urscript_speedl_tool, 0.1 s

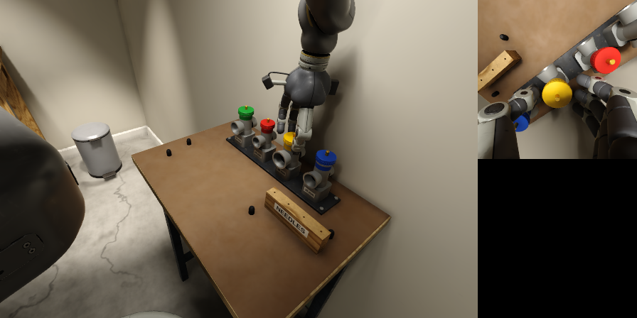R 153 323 522, -4 100 2, 5 -2 100, 63, tips 0 -44 176, 30 42 178, 0 42 178, -30 42 178. Camera 458, 2 61 79, 100 -3 0

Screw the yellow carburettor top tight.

speedl(in_tool([0.000, 0.000, 0.000, 0.09, 0.04, -2.23]), a=5)
rq_move(149)
set_thumb([0.000, 0.000, 0.000])
set_index([0.000, 0.000, 0.000])
set_middle([0.000, 0.000, 0.000])
set_ring([0.000, 0.000, 0.000])
